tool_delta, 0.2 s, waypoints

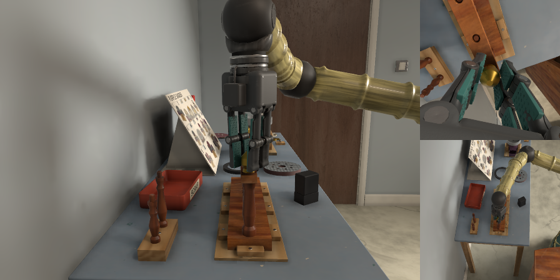R 65 143 523, 0 100 0, 73 0 -69, 25. Camera 321, -1 21 98, 100 3 0

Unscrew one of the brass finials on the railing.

R500501500500500486509
